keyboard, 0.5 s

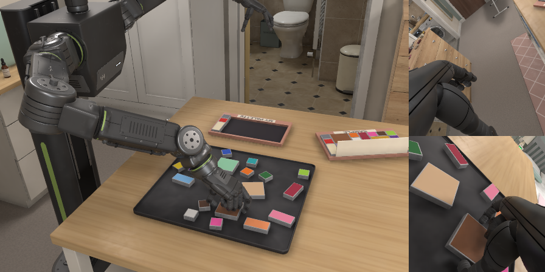R 29 633 737, 0 100 0, 94 0 -35, 40, tips 12 3 97, 12 75 98, 5 37 62, -9 34 55, -18 33 50. L 170 405 1447, 0 100 0, -100 0 3, 81, tips 13 10 103, 18 -89 104, 3 -90 105, -11 -90 102, -24 -88 86. Base. Camera 1496, -2 50 86, 100 5 0

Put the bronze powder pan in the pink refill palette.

R> a1 f1 x5 thumb 0 4 -4 index 0 -4 -4
